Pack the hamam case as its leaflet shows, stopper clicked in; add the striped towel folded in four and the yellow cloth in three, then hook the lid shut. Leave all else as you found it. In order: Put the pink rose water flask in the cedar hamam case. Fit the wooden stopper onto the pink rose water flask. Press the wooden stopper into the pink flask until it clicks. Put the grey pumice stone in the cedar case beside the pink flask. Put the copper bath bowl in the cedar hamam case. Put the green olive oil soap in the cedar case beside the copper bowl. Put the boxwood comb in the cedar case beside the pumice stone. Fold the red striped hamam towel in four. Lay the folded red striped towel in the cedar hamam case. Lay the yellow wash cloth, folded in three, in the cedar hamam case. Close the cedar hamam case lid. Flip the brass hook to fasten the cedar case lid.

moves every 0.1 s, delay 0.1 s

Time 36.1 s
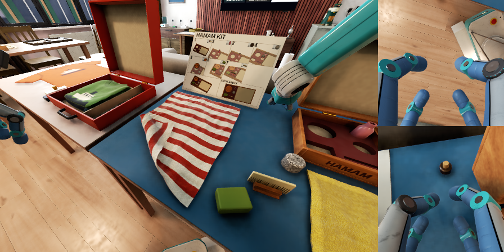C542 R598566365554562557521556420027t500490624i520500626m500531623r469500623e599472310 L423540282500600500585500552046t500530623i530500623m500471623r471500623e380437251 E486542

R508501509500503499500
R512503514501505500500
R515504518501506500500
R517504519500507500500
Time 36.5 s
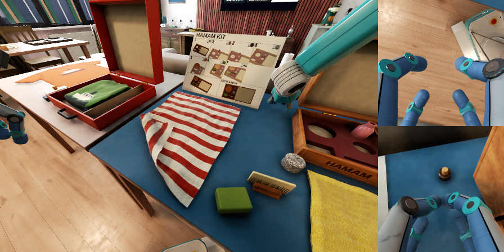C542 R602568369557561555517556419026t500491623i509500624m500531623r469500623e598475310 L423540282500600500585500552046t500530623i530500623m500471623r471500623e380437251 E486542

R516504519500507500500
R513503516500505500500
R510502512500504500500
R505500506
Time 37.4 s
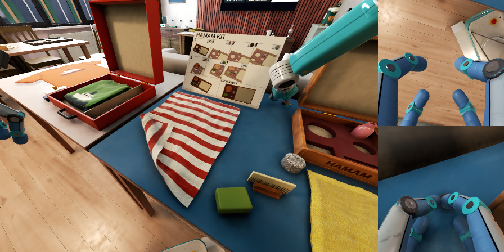C542 R610570378563562548508556417026t500491623i509500624m500531623r469500623e595482310 L423540282500600500585500552046t500530623i530500623m500471623r471500623e380437251 E486542

R511500504500509500500
R513501504500512501500
R512501503500511501500
R509500502500508500500
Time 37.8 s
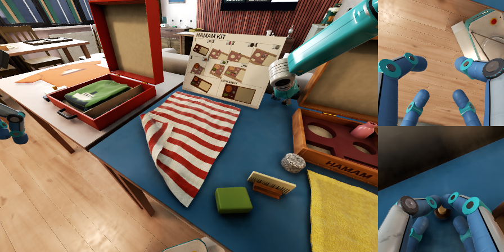C542 R615571380568563538495555417026t500491623i509500624m500531623r469500623e592487310 L423540282500600500585500552046t500530623i530500623m500471623r471500623e380437251 E486542

R505499501500504500500
hold
hold
R501500499
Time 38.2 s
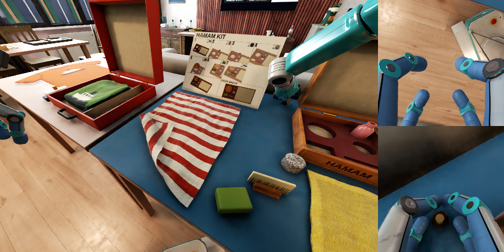C542 R616572380570563534491555417026t500491623i509500624m500531623r469500623e591489310 L423540282500600500585500552046t500530623i530500623m500471623r471500623e380437251 E486542

R501502500
R501504500
R501504500
hold
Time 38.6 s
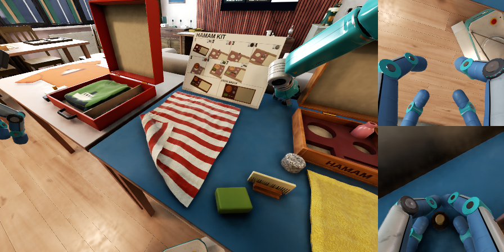C542 R617573380570563534491555417026t500491623i509500624m500531623r469500623e590491309 L423540282500600500585500552046t500530623i530500623m500471623r471500623e380437251 E486542

hold
hold
Rm500497501r504500500
hold
Rm500496500r504500500
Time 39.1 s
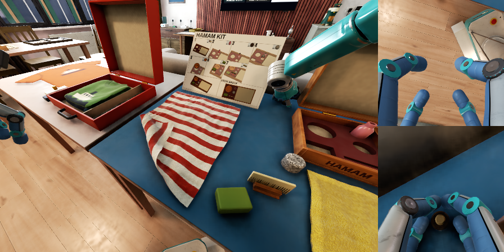C542 R617574380570563534491555417024t500491623i509500624m500529624r472500623e590491309 L423540282500600500585500552046t500530623i530500623m500471623r471500623e380437251 E486542

Rm500495500r504500500
Rm500495499r504500499
Rm500495499
Rr502500500
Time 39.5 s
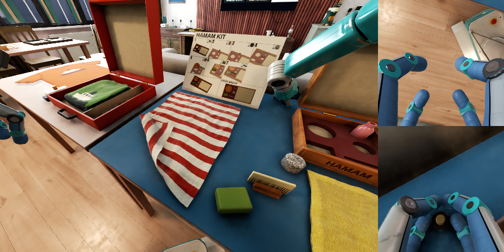C542 R617574380570563534491555417019t500491623i509500624m500524623r476500623e590491309 L423540282500600500585500552046t500530623i530500623m500471623r471500623e380437251 E486542

hold
hold
hold
hold
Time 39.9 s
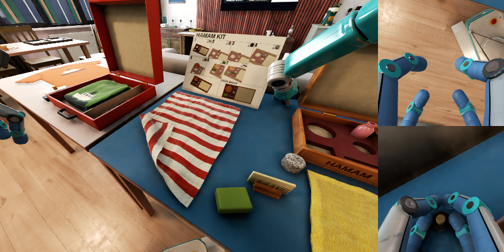C542 R617574380570563534491555417017t500491623i509500624m500522623r477500623e590491309 L423540282500600500585500552046t500530623i530500623m500471623r471500623e380437251 E486542

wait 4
R496499498500498500500
R491498496500495500500
R487497494500492500500
R485497491500490500500
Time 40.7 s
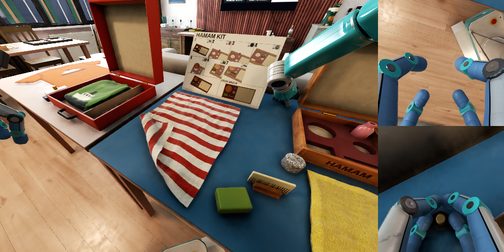C542 R614573380568563538495555417017t500491623i509500624m500522623r477500623e591488310 L423540282500600500585500552046t500530623i530500623m500471623r471500623e380437251 E486542

R482498487500488500500
R479498483500486500500
R478498480500487501500
R478498478500489501500
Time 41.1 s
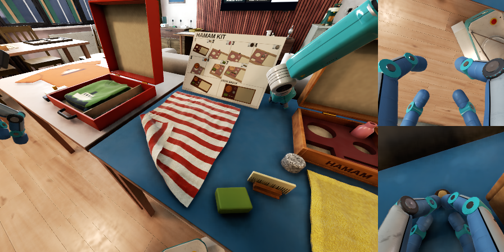C542 R606573374560562550511555417017t500491623i509500624m500522623r477500623e596481310 L423540282500600500585500552046t500530623i530500623m500471623r471500623e380437251 E486542

R476498477500491500500e501491502
R476499475499494500500e497494503
R477499476e494496503
R479498477500499500500
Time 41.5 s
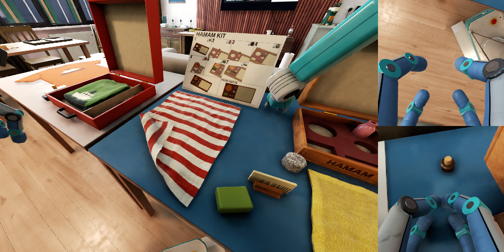C542 R595572364554563556521555419017t500491623i509500624m500522623r477500623e596476311 L423538282500600500585500552046t500530623i530500623m500471623r471500623e380436250 E486542

R484499482
R490499489
R495499494
hold
